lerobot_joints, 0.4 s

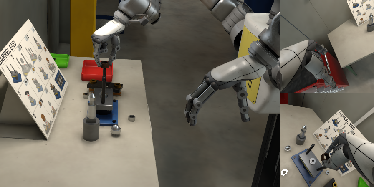R joints 116 57 -107 123 69 -49 82, 622 -55 194, 0 0 -100, 94 34 0, 12, tips 15 31 134, 17 70 135, 7 48 68, -11 46 61. L joints -8 88 54 123 95 -98 30, 417 531 319, 0 0 -100, -100 0 0, 104, tips 9 10 133, 25 -112 135, 7 -113 135, -11 -113 131. Torso joints 589. Base. Camera 725 1292 750, -16 -88 -44, -99 13 8
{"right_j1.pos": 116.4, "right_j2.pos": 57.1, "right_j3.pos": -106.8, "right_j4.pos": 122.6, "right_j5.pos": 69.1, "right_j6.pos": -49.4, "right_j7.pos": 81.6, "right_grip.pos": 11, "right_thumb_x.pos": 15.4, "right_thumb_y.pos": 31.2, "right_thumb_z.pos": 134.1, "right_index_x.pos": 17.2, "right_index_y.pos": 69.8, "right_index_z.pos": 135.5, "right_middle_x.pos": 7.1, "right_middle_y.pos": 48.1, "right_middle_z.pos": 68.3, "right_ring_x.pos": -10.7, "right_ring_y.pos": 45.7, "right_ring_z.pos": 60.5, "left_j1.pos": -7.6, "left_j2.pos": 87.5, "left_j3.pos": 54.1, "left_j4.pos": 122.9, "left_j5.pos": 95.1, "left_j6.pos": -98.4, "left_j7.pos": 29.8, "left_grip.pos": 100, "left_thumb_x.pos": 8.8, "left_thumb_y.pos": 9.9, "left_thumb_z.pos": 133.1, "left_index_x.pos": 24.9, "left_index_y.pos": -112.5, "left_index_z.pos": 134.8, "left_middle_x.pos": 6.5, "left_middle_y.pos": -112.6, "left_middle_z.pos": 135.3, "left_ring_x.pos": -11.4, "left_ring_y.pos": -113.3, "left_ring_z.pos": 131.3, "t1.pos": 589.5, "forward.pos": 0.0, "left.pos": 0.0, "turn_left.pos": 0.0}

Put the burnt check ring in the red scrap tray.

{"right_j1.pos": 120.5, "right_j2.pos": 69.3, "right_j3.pos": -108.2, "right_j4.pos": 124.5, "right_j5.pos": 78.2, "right_j6.pos": -49.0, "right_j7.pos": 68.4, "right_grip.pos": 0, "right_thumb_x.pos": 16.3, "right_thumb_y.pos": 45.2, "right_thumb_z.pos": 130.4, "right_index_x.pos": 19.0, "right_index_y.pos": 55.7, "right_index_z.pos": 131.4, "right_middle_x.pos": 7.1, "right_middle_y.pos": 48.6, "right_middle_z.pos": 67.7, "right_ring_x.pos": -10.7, "right_ring_y.pos": 46.2, "right_ring_z.pos": 60.2, "left_j1.pos": -7.6, "left_j2.pos": 87.5, "left_j3.pos": 54.0, "left_j4.pos": 122.9, "left_j5.pos": 95.0, "left_j6.pos": -98.3, "left_j7.pos": 29.8, "left_grip.pos": 100, "left_thumb_x.pos": 8.8, "left_thumb_y.pos": 9.9, "left_thumb_z.pos": 133.1, "left_index_x.pos": 24.9, "left_index_y.pos": -112.5, "left_index_z.pos": 134.8, "left_middle_x.pos": 6.5, "left_middle_y.pos": -112.6, "left_middle_z.pos": 135.3, "left_ring_x.pos": -11.4, "left_ring_y.pos": -113.3, "left_ring_z.pos": 131.3, "t1.pos": 590.2, "forward.pos": 0.1, "left.pos": 0.0, "turn_left.pos": 0.0}
